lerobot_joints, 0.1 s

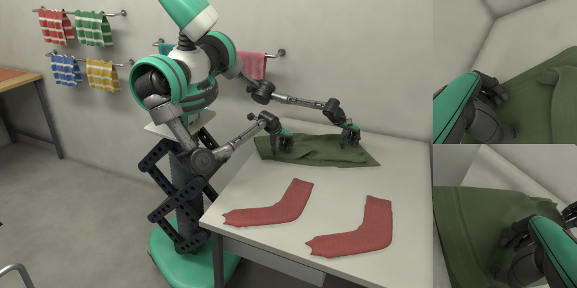R joints 33 5 -60 97 34 -68 -10, 349 175 228, 1 2 -100, 27 96 2, 34, tips 15 24 124, 21 72 125, 4 74 125, -12 75 122, -28 77 109. L joints 40 29 -30 72 7 -76 62, 616 349 221, 1 1 -100, -71 -70 -2, 40, tips 15 -19 124, 21 -74 125, 4 -75 125, -12 -75 122, -27 -77 109. Torso joints 291. Base. Camera 705 -1031 976, -42 76 -50, 89 46 -4
{"right_j1.pos": 32.7, "right_j2.pos": 4.8, "right_j3.pos": -60.4, "right_j4.pos": 96.8, "right_j5.pos": 34.0, "right_j6.pos": -68.3, "right_j7.pos": -10.1, "right_grip.pos": 36, "right_thumb_x.pos": 15.2, "right_thumb_y.pos": 23.5, "right_thumb_z.pos": 123.7, "right_index_x.pos": 21.2, "right_index_y.pos": 71.7, "right_index_z.pos": 124.9, "right_middle_x.pos": 4.2, "right_middle_y.pos": 74.2, "right_middle_z.pos": 125.2, "right_ring_x.pos": -12.3, "right_ring_y.pos": 75.2, "right_ring_z.pos": 121.7, "right_little_x.pos": -27.5, "right_little_y.pos": 77.3, "right_little_z.pos": 109.3, "left_j1.pos": 40.3, "left_j2.pos": 29.4, "left_j3.pos": -29.7, "left_j4.pos": 72.1, "left_j5.pos": 6.5, "left_j6.pos": -75.7, "left_j7.pos": 62.5, "left_grip.pos": 41, "left_thumb_x.pos": 15.0, "left_thumb_y.pos": -19.5, "left_thumb_z.pos": 124.5, "left_index_x.pos": 21.2, "left_index_y.pos": -74.0, "left_index_z.pos": 125.4, "left_middle_x.pos": 4.0, "left_middle_y.pos": -74.6, "left_middle_z.pos": 125.2, "left_ring_x.pos": -12.4, "left_ring_y.pos": -75.3, "left_ring_z.pos": 121.9, "left_little_x.pos": -27.1, "left_little_y.pos": -77.1, "left_little_z.pos": 109.0, "t1.pos": 291.3, "forward.pos": 0.0, "left.pos": 0.0, "turn_left.pos": 0.0}

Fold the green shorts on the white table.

{"right_j1.pos": 32.7, "right_j2.pos": 4.8, "right_j3.pos": -60.5, "right_j4.pos": 96.7, "right_j5.pos": 34.0, "right_j6.pos": -68.0, "right_j7.pos": -10.2, "right_grip.pos": 42, "right_thumb_x.pos": 15.2, "right_thumb_y.pos": 18.9, "right_thumb_z.pos": 124.7, "right_index_x.pos": 21.2, "right_index_y.pos": 74.1, "right_index_z.pos": 125.9, "right_middle_x.pos": 4.2, "right_middle_y.pos": 74.0, "right_middle_z.pos": 125.2, "right_ring_x.pos": -13.0, "right_ring_y.pos": 75.8, "right_ring_z.pos": 121.6, "right_little_x.pos": -27.5, "right_little_y.pos": 77.1, "right_little_z.pos": 109.3, "left_j1.pos": 40.3, "left_j2.pos": 29.4, "left_j3.pos": -29.8, "left_j4.pos": 72.1, "left_j5.pos": 6.4, "left_j6.pos": -75.6, "left_j7.pos": 62.5, "left_grip.pos": 42, "left_thumb_x.pos": 14.6, "left_thumb_y.pos": -18.6, "left_thumb_z.pos": 124.6, "left_index_x.pos": 21.2, "left_index_y.pos": -73.5, "left_index_z.pos": 125.2, "left_middle_x.pos": 4.0, "left_middle_y.pos": -75.3, "left_middle_z.pos": 125.2, "left_ring_x.pos": -12.5, "left_ring_y.pos": -75.5, "left_ring_z.pos": 121.9, "left_little_x.pos": -27.3, "left_little_y.pos": -77.5, "left_little_z.pos": 109.0, "t1.pos": 291.3, "forward.pos": 0.0, "left.pos": -0.1, "turn_left.pos": 0.0}
